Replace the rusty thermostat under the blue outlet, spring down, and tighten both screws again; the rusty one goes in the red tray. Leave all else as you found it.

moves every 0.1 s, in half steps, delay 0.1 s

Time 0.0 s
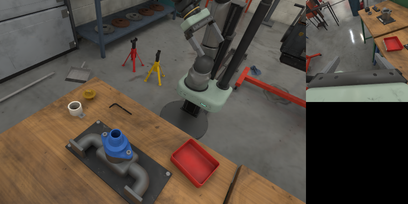C546 R566579396562559448429515431110e594555489

hold
B505500500
B518500500
B532500500
B537500500
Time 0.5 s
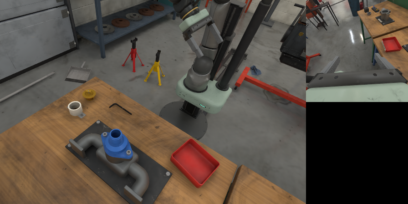C546 R563579393562559448429515431110e592555487

B531500500
B515500500
hold
hold
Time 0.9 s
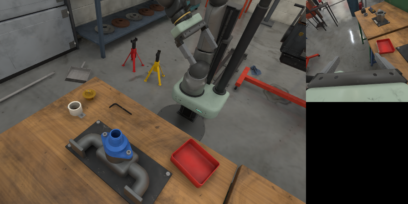C546 R556579383562559448429515431110e585555476

hold
hold
hold
hold
R481508499
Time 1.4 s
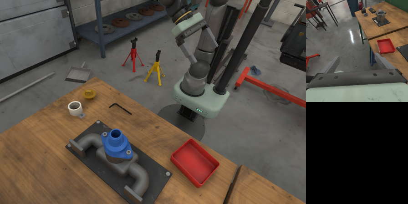C546 R557579384562559448429515431110e585555477

R460520497501498503460
R436536494500496504460
R416546495500494506460
R406552493500494506460
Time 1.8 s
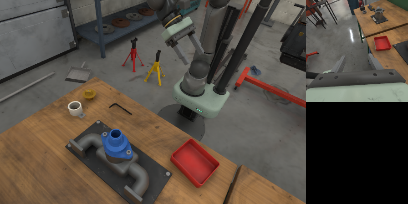C546 R546585384562560450430513430059e583555469

R406556493502494507468
R406558493502494507500
R406560493499494508500
R408560494499494508500
